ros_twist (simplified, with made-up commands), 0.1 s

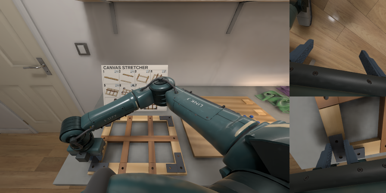R 342 110 869, 0 0 -100, -35 -94 0, 29. L 21 369 402, 1 -1 -100, -1 100 -1, 110. Base. Head -20 39. Camera 110 -29 1343, 73 -27 -63, -34 -94 0

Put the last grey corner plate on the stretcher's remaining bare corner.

right_twist: {linear: {x: -0.003, y: 0.001, z: -0.015}, angular: {x: 0.00, y: 0.00, z: 0.00}}
right_gripper: {position: 0.001}
left_twist: {linear: {x: 0.000, y: 0.000, z: 0.000}, angular: {x: 0.00, y: 0.00, z: 0.00}}
left_gripper: {position: 0.110}
cmd_vel: {linear: {x: 0.000, y: 0.000}, angular: {z: 0.00}}
head: {pan: 0.00, tilt: 0.00}
